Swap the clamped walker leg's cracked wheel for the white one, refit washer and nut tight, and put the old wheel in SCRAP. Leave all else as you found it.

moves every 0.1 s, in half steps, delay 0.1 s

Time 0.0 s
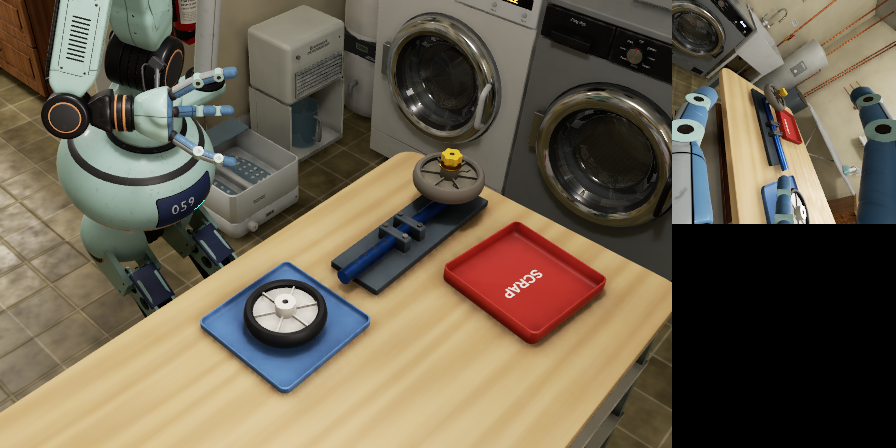C540 R462665514599508514516456412142t500418647i571541647m429541647e423585542

hold
Rt500498499i502501499m498501499
Rt500490495i509505495m491505495
Rt500481488i518510489m482510489
Rt500476483i521512484m479512484
Rt500481485i517510486m483510486
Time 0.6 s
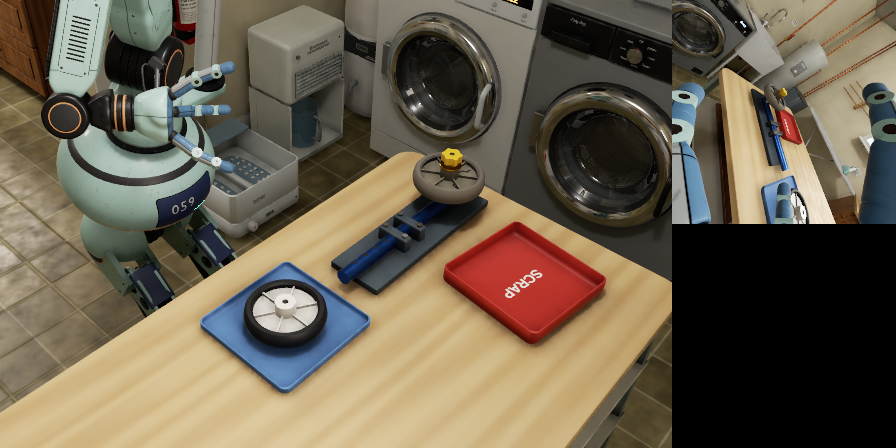C540 R462665514599508514516456412142t500405639i583547640m417547640e423585542

Rt500490491
hold
Rt500500499
Rt500502501i499500500m501500500
R510498500508492504500t500512510i489494508m511494508
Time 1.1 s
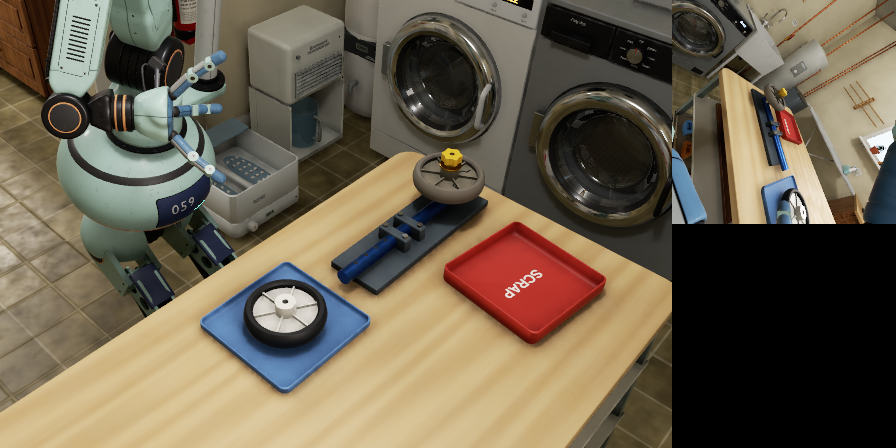C540 R462665514599508514516456412142t500391627i595555629m405555629e423585542

R528494497518482512500t500512510
R544492495529472521500t500512509i489494508m511494508
R556490495535464527500t500513509i492495506m508495506
R562488494537462535500t500512508i488493509m512493509
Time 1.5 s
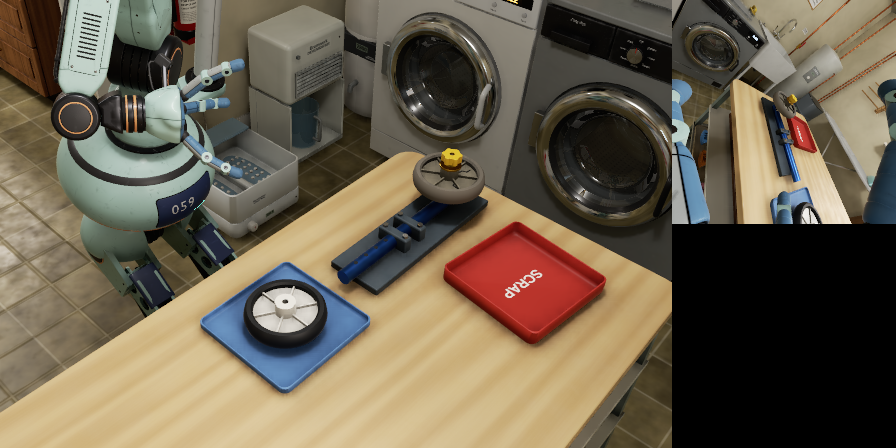C540 R467664514595514528531469410142t500403637i585549636m415549636e426585544

R568486494535464543500t500511507i489493508m511493508
R574486494533464549500t500509504i489494506m511494506
R576488494529468555500t500508502i489493503m511493503
R578488494522472559500t500506501i490494501m510494501
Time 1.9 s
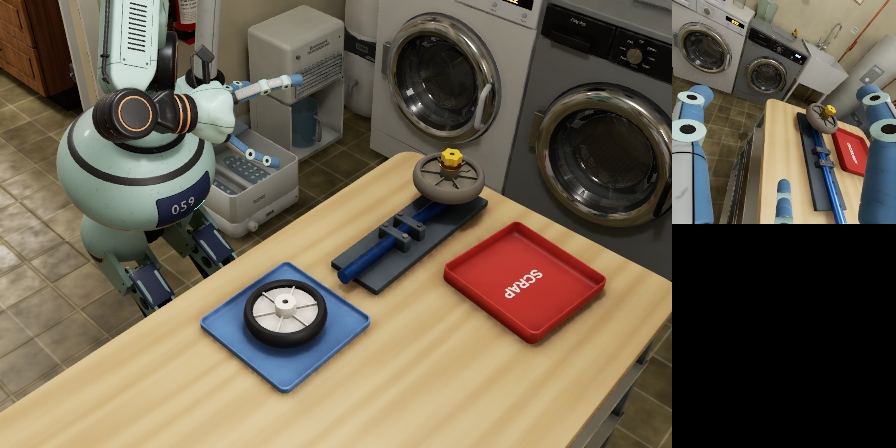C540 R481662514575530559560508420142t500416646i573542645m427542645e431587542

R580488498514476562500t500504500i489493500m511493500
R584488500506478564500t500504500i490494500m510494500
R584488498498484564500t500508500i489494500m511494500
R588490500490490564500t500510500i489494500m511494500
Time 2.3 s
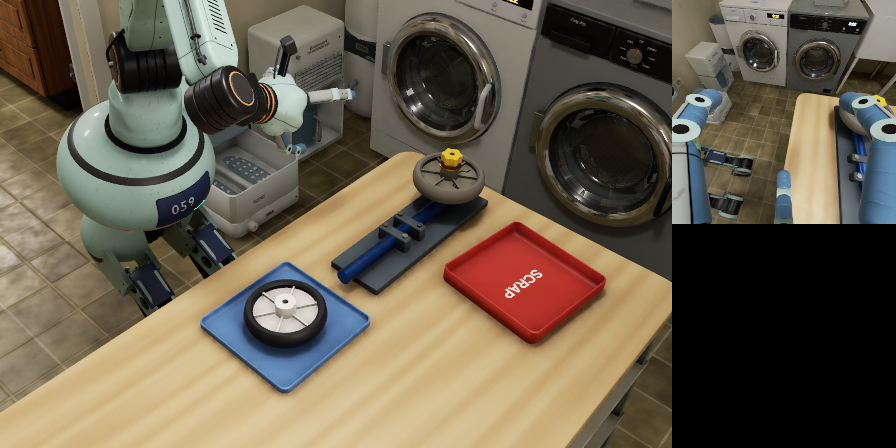C540 R498660514541551576561546436126t500424647i559534646m441534646e440591538

R592490502480496565500t500510500i489494500m511494500
R594492502470502561500t500509500i489494500m511494500
R594492504461508555500t500508500i489494500m511494500
R594496504455516545500t500509500i489494500m511494500
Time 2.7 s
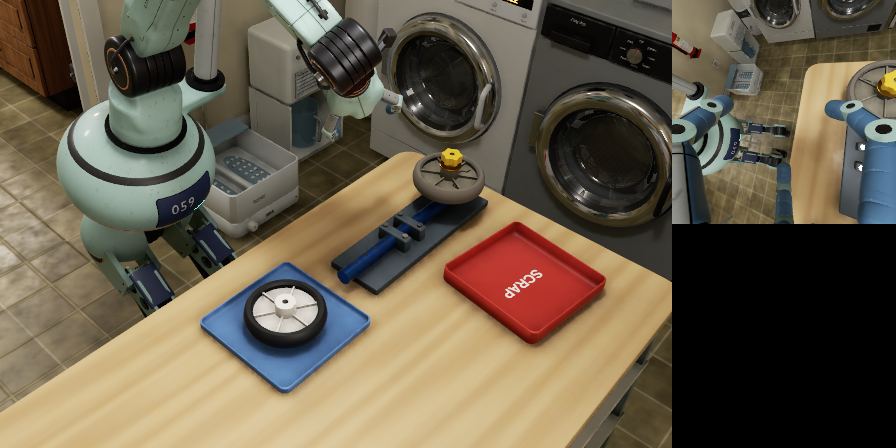C540 R516658513506574567537561430098t500436647i546527646m454527646e455598534

R596500504449522537500t500510500i490494500m510494500
R598504503445528525500t500510500i490494500m510494500
R598510505442534513500t500510500i495497500m505497500
R588518506448536499500t500511500i496498500m504498500
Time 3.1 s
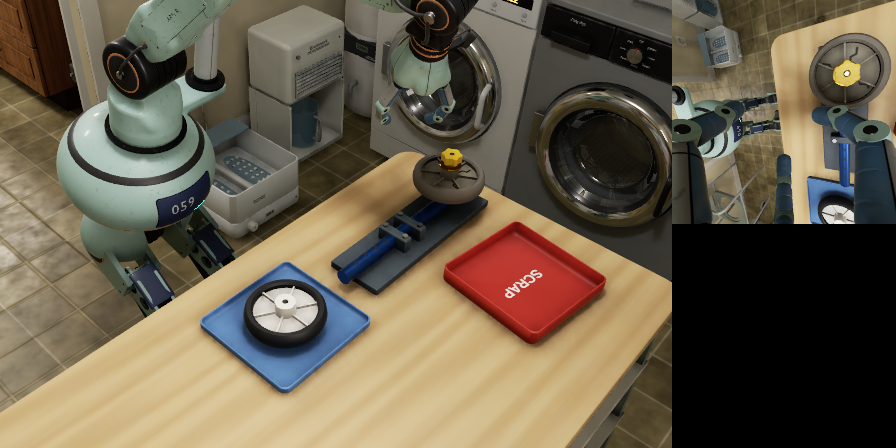C540 R537658513489593535509536407072t500448647i534520647m466520647e471608537

R576528502454536491500t500512500i496498500m504498500
R556536501466528489500t500512500
R536544501480518489500t500504499i494496499m506496499
R516536500490510492500t500512497i483490494m517490494
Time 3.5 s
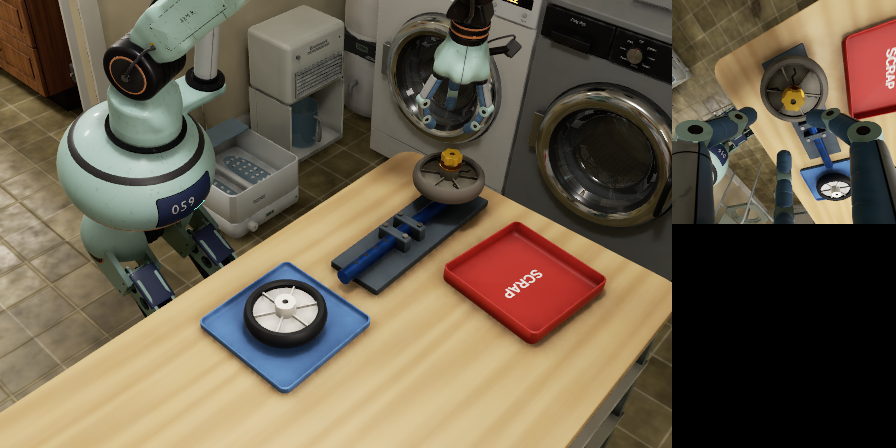C540 R554664514496600505485504401055t500462647i529517647m471517647e477610544

R502518496t500505499i495497499m505497499
Rt500512497i489494496m511494496
Rt500497502i510506503m490506503
R500500500
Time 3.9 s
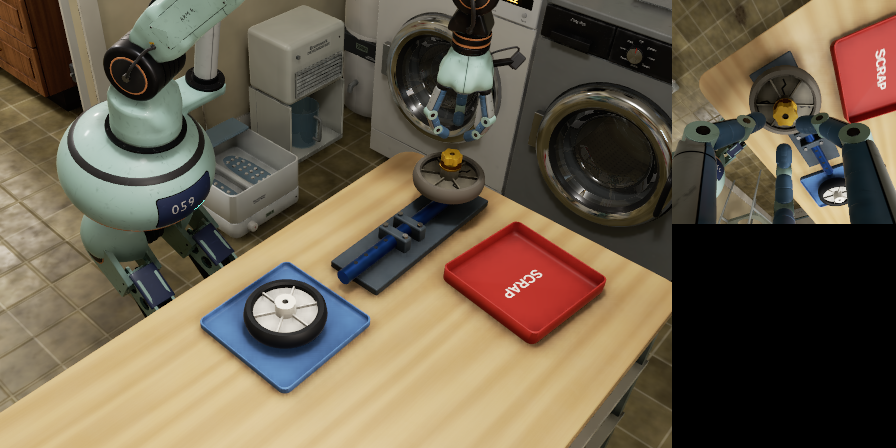C540 R556669513500600500480500402033t500471645i519511644m481511644e476608545

R498512498t500494502i510506503m490506503
R496532496500502500500
R496544496500504500500
R498544498
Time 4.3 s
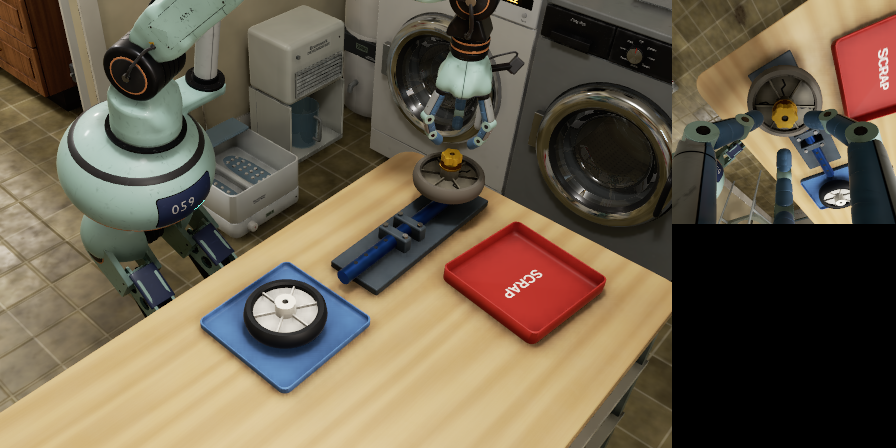C540 R556672513500600500480500402049t500467647i528516646m472516646e476608545

R498540500
R500530500
R500518500
hold
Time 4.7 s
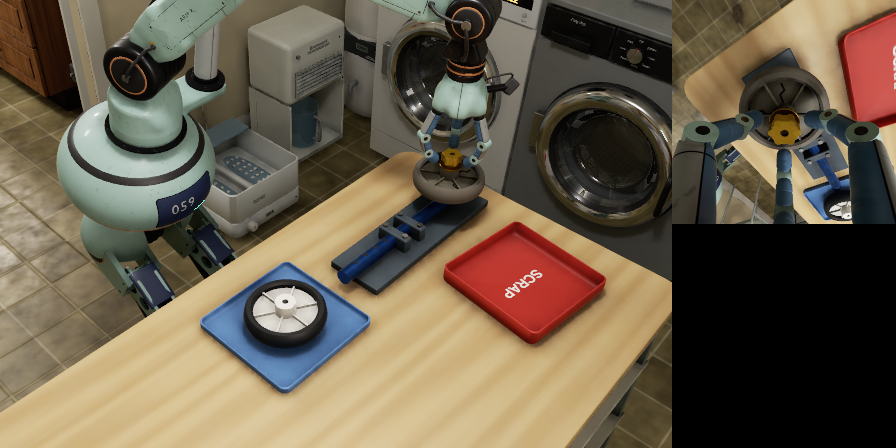C540 R556681513500600500479500402050t500467647i528516646m472516646e476609545

hold
Rt500501500i499499500m501499500
Rt500512500i490494500m510494500
R502500500500502500500
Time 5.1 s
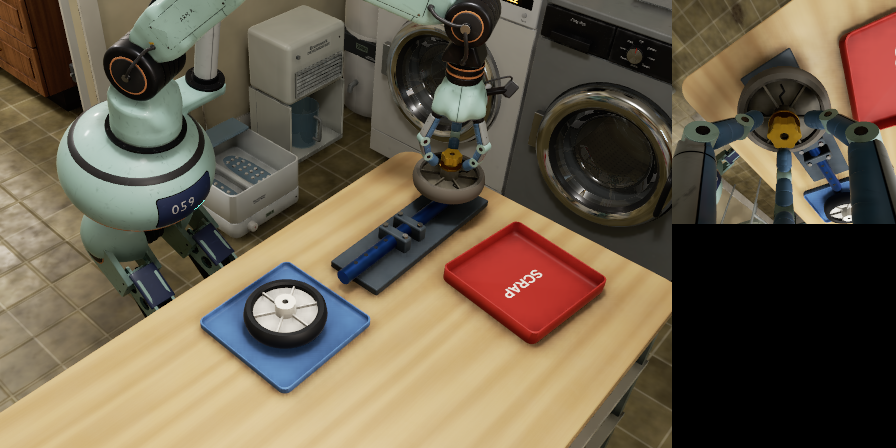C540 R556681513500600500479500402048t500468647i528516646m472516646e476609545

Rt500506500i496497500m504497500
R500502500t500506498i492495497m508495497
Rt500503500i497498500m503498500
Rt500508497i490495496m510495496
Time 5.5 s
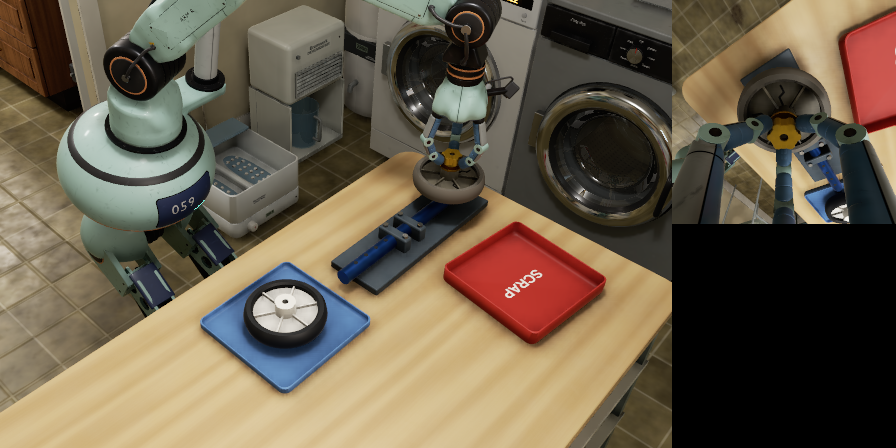C540 R556682513500600500478500402027t500478646i519511646m481511646e476609545

Rt500514493i482490490m518490490
Rt500518491i477487486m523487486
Rt500515492i480489488m520488488
Rt500514493i481489489m519489489
R500498500500492500500t500514494m518490490
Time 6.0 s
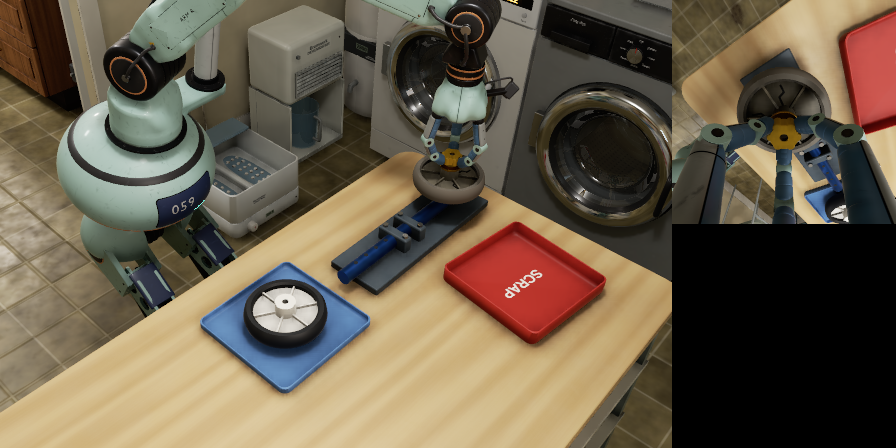C540 R556682513500600500478500402023t500481645i517510645m483510645e476609545

R500498500500452500500
R500498500500408498500
R498498500500388500500i484488491m520493490
R496498500498382500500t500513494i488487492m521495490
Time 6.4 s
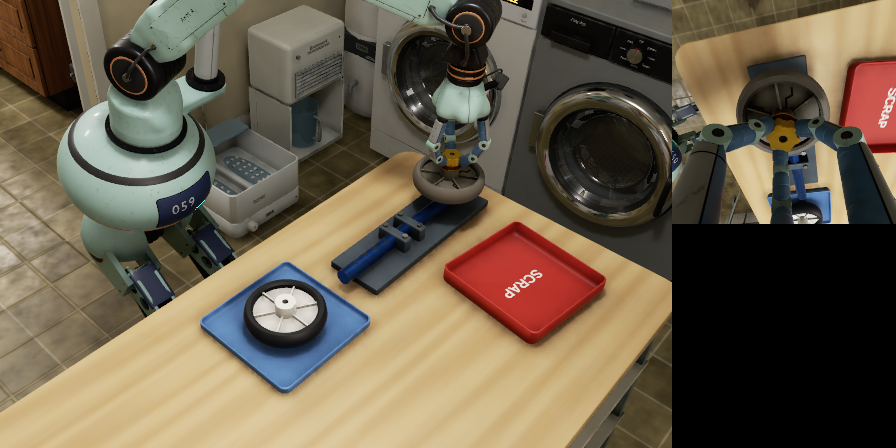C540 R556682513500600500524500403023t500481646i514512645m480507646e476609545

R498498498500384500500t500512494m520495491
R498498498500384500500t500511495i486490492m518494492
R500498500500384500500m516493492
R500498500500386500500i485491492m515494492
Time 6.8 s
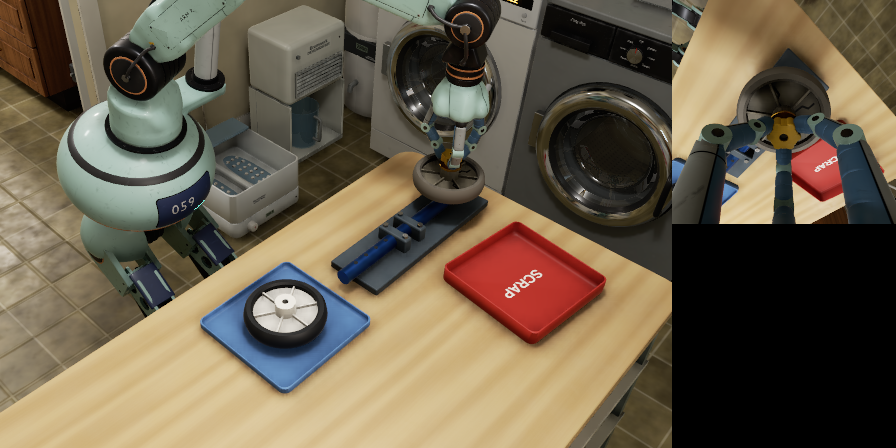C540 R556682513500600500590500456023t500480646i518509646m483510646e476609545

R500498500500386500500t500511495
R500498500500384500500i486491492
R500498500500384500500t500510495
R500498500500392498500
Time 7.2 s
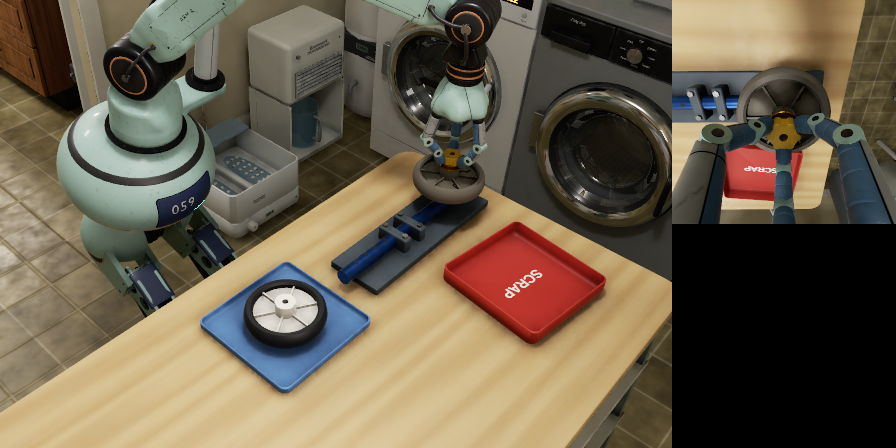C540 R556682513500600500591500541024t500480646i518510646m483510645e476609544

R500498500498434498500m515494493
R500498500498476500500
Rt500512495i484491491m516493492
Rm517493491
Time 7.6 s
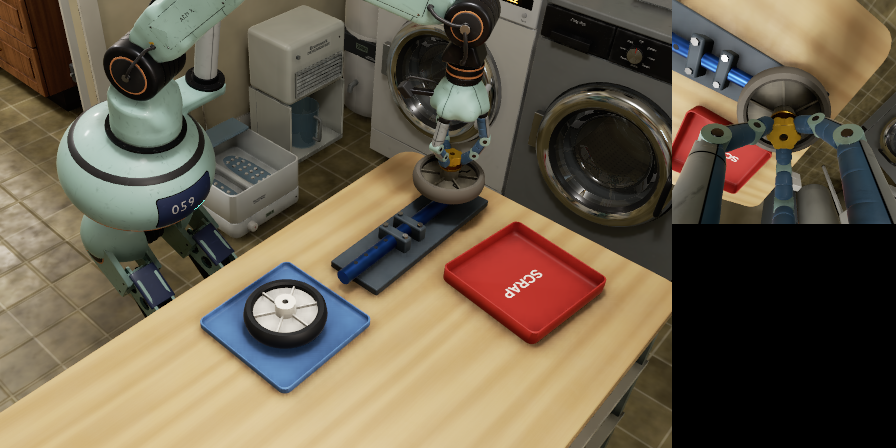C540 R556682513500600500567500574024t500480645i518509646m483510646e476608545

Ri483491491
Ri484491491
hold
Rt500511495m515493492
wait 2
R498494500t500505498i492496497m508497497
R494492500500500498500t500501500i499500500m501500500
R488494504498500490500t500498500i502501500m498501500
R482498512496500482500t500496500i504501500m497502500
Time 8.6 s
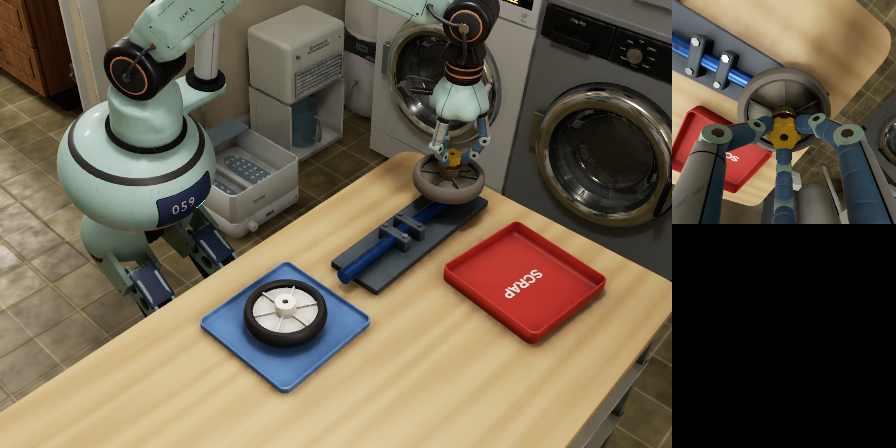C540 R556681512502600500568499574026t500480646i518511646m481511647e475608545

R477502521495500478500t500489500i510505500m492504499
R477504527495500476500t500488500m494505498
R473506527495500476500t500492500m498505498
R467506525495500476500m502503498
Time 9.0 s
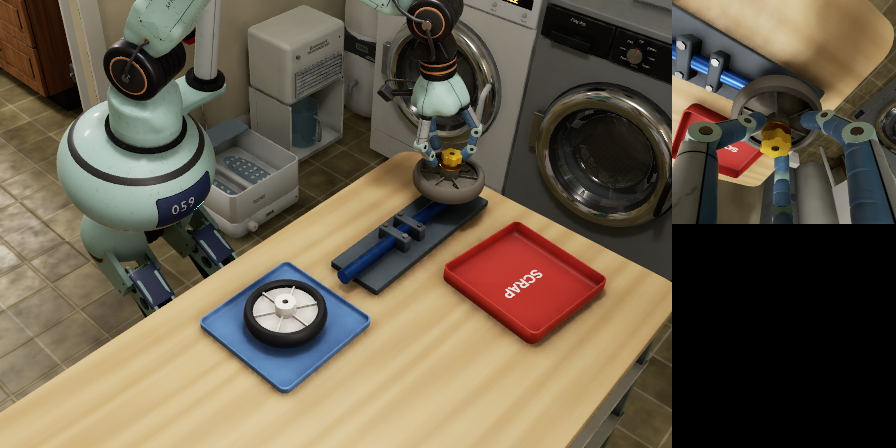C540 R552682516518598496567491574050t500468646i527515646m467516647e465598549

R464504513498500484500m506501498
R466502499i501501500m508498498
R472500485m508494498
R477500475m508492498
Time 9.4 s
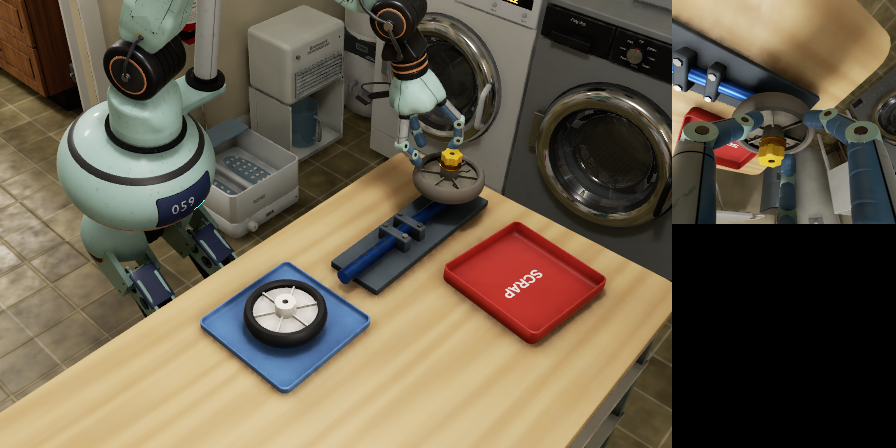C540 R546683518528596494565486574054t500467646i528516646m469526646e454591552

R487500466m504489499
R499502464m500489500
R513504470m496491502
R521504477m494496503
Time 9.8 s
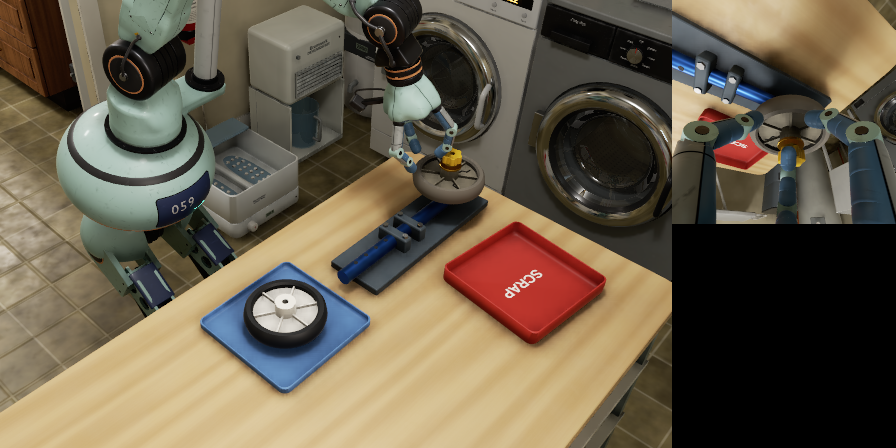C540 R544682512528596495565485574045t500467646i529516646m480516643e453591550

R528504489m491498503
R530504501m490501503
R526502515m490504503
R521502525m490505503
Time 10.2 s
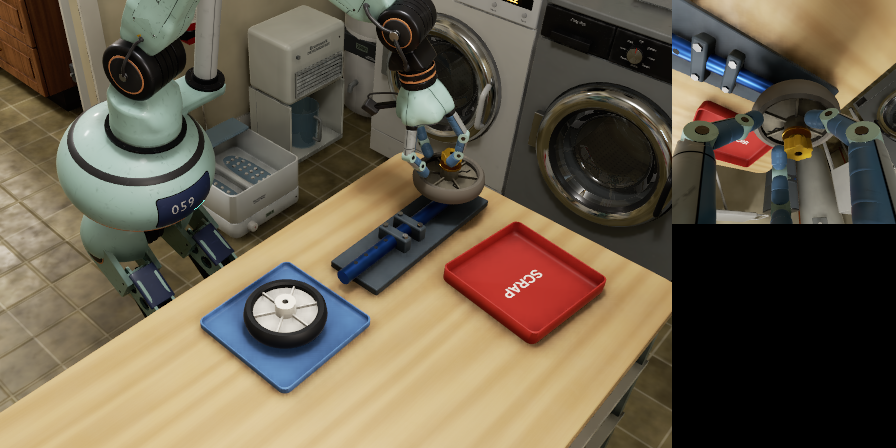C540 R549682510527596494566486574046t500467646i529516646m473508645e458594548

R511502532m493507502
R501502536m497508502
R489500532m503508501
R479500525m508506500
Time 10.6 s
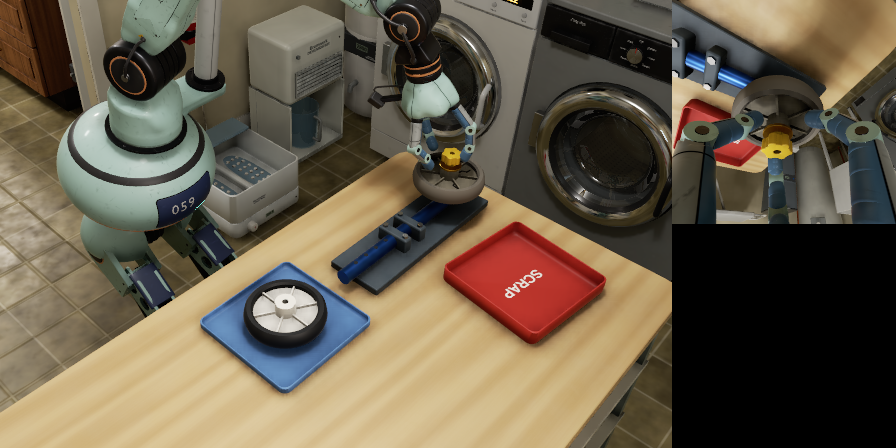C540 R551682516527596494566486574056t500467646i529516646m459511648e458594550

R470500513m513503499
R468500501m516499497
R470500487m517496497
R475500475m516491496
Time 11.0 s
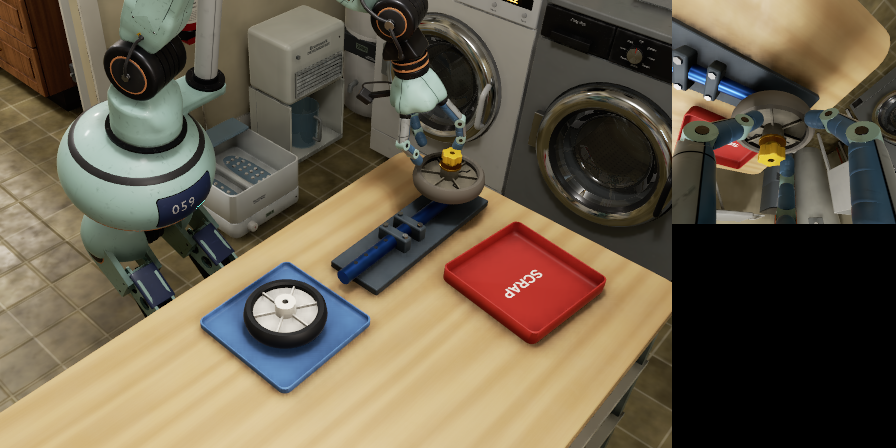C540 R546682518528596494565486574057t500467646i529516646m465527648e454591552

R485502466m511487497
R499502464m505486498
R511504470m500489499
R521504477m495493501
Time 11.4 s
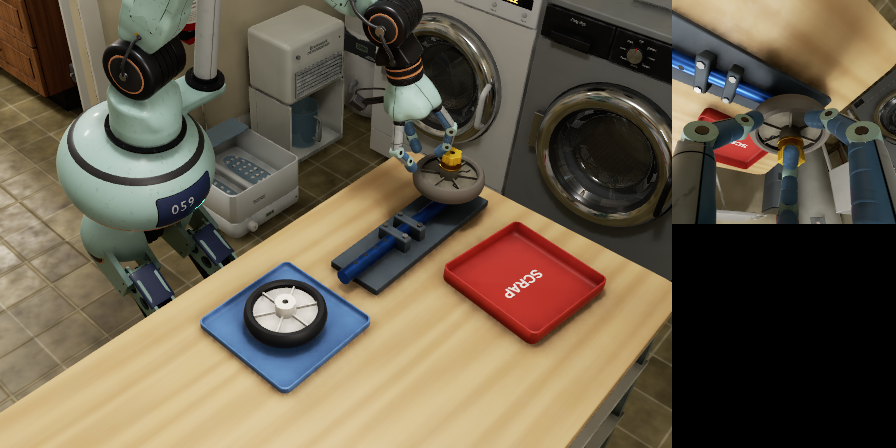C540 R544682512528596495565485574044t500467646i529516646m483517643e453591550

R528504489m493498502
R530504501m489501503
R526504515m488504504
R523502527m487508505
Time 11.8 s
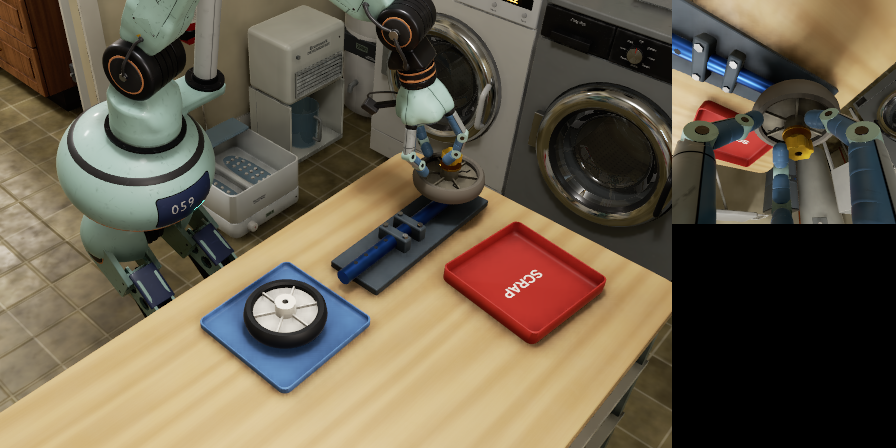C540 R549682510527596494566486574042t500467646i529516646m479505642e458594549

R513502534m489514505
R505502536m495517504
R499502526m502515502
Rm507510500
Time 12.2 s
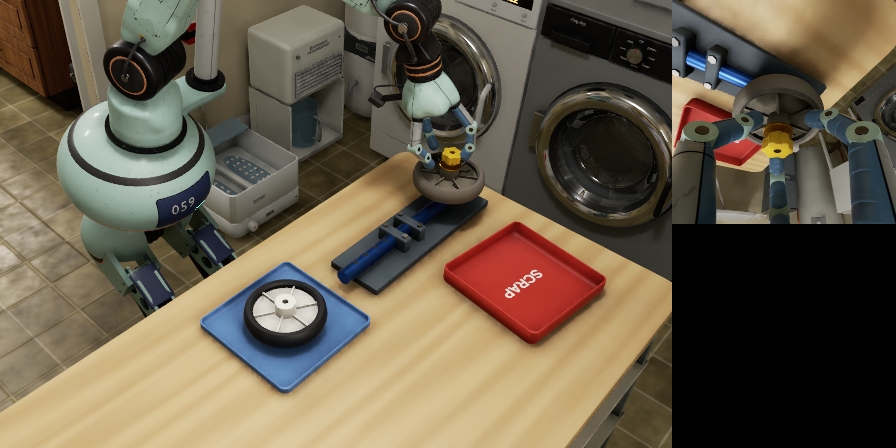C540 R551682516527596494566486574056t500467646i529516646m461515648e458594550

Rm507504499
Rm508501499
Rm508499498
Rm508497498
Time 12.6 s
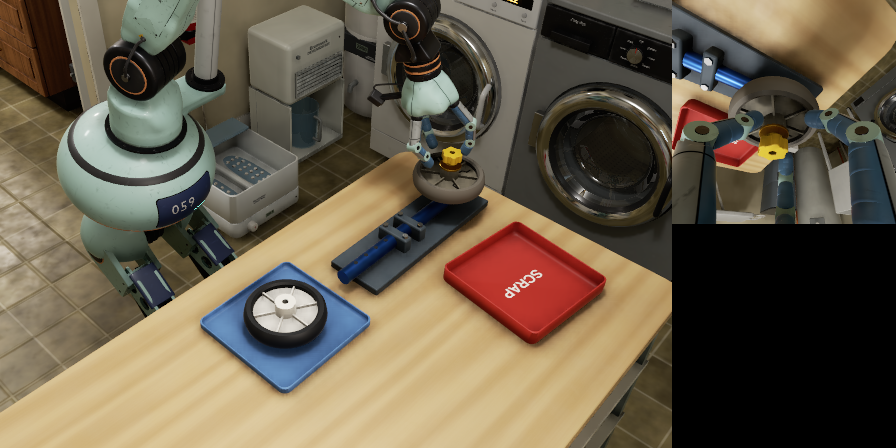C540 R551682517527596494566486574055t500467646i529516646m466523648e458594551

R494500504m508495498
R484500512m508495498
R474498513m508494498
R470498503m505495499
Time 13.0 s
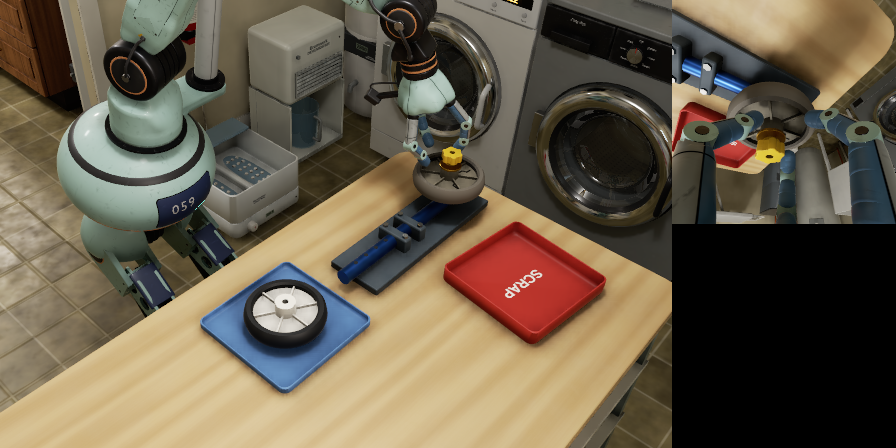C540 R549682519527596494566486574051t500467646i529516646m473521646e457593551

R474500489
R477500479m500493500
R485500472m498496500
R497500466m496497501
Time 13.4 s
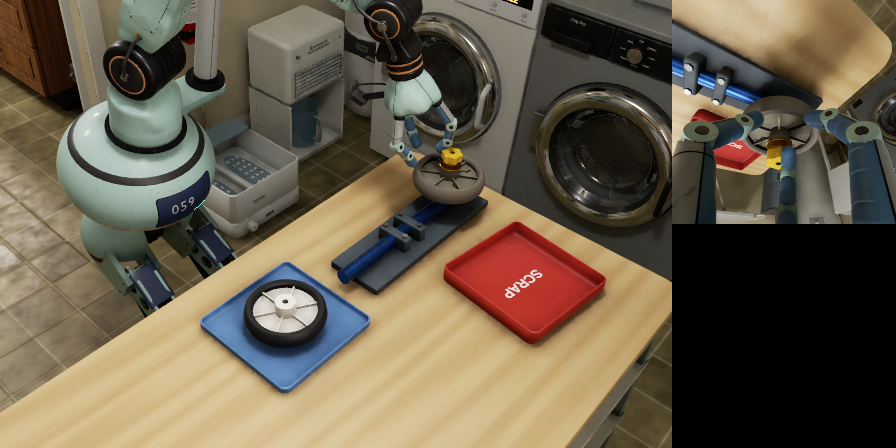C540 R544682516527596495565486574047t500467646i529516646m479518645e453591552

R509500468m494498501
R519502473m491498502
R528502483m488499503
R532502495m487502503
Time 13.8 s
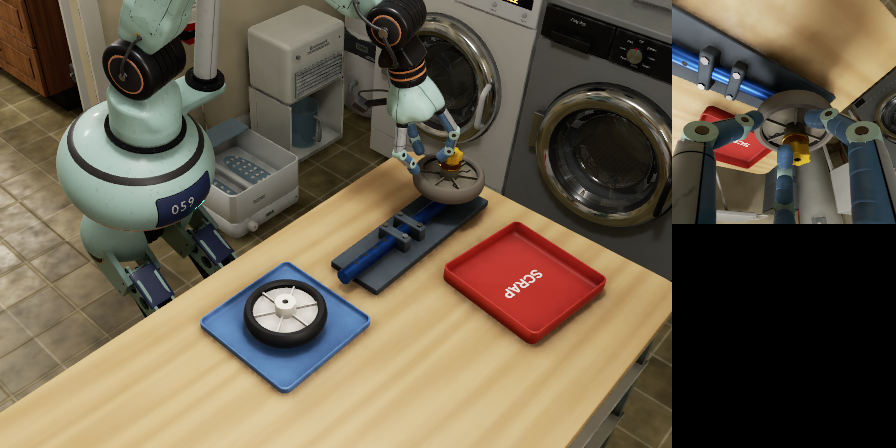C540 R545682510527596495565485574044t500467646i529516646m479512644e455592550

R530504509m488505503
R527502521m490506502
R517500530m494507502
R507500534m499508501
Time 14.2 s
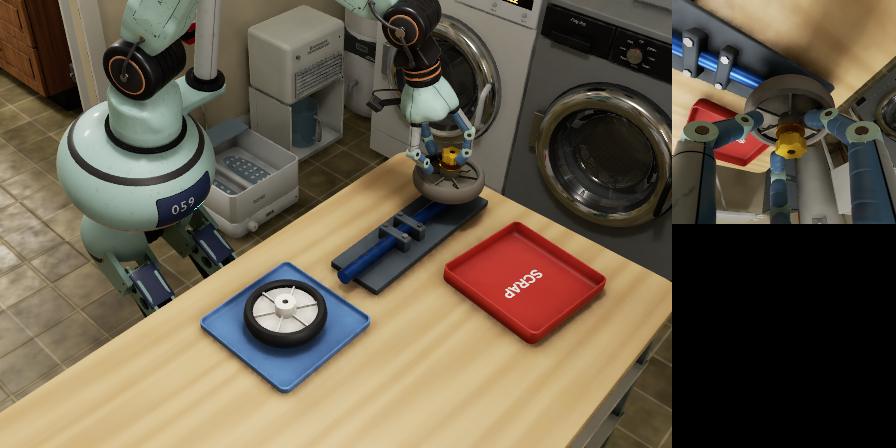C540 R551682512527596494566486574053t500467646i529516646m464511647e459594549

R495500532m503507501
R483500528m507505500
R474498519m509501499
R472498505m513499498
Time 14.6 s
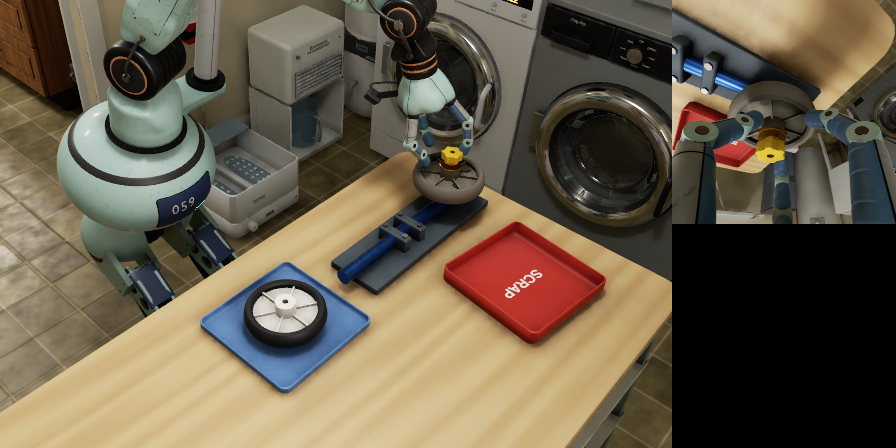C540 R549682518527596494566486574058t500467646i529516646m460522649e457593551

R472498491m513495497
R473500479m513491497
R483500470m511490497
R495500464m505491499
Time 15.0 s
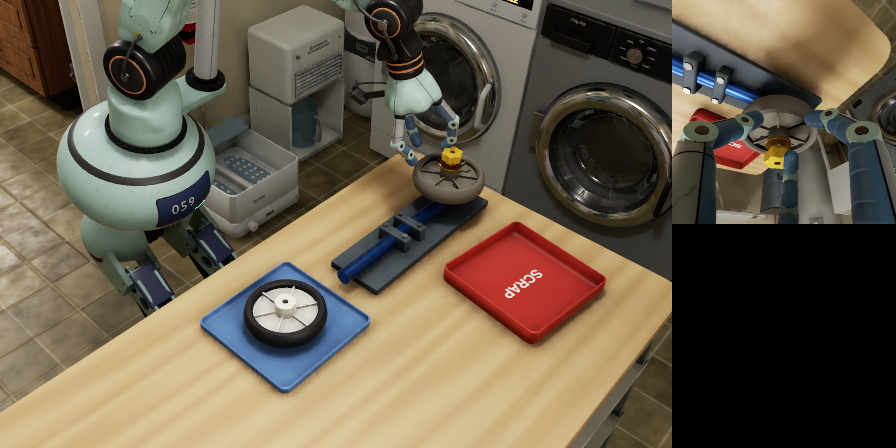C540 R544682516528596495565486574050t500467646i529516646m476524646e453590552

R507502466m500492500
R517502474m495494501
R528504483m491497502
R532504495m488499503
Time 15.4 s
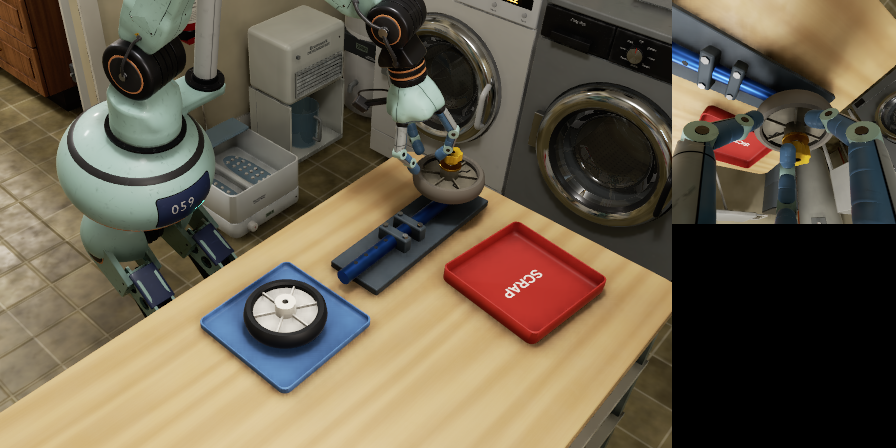C540 R545681510527596495565485574042t500467646i529516646m483513643e455592550

R532504509m486502504
R527502521m486506505
R519502530m489509504
R507502536m493512503
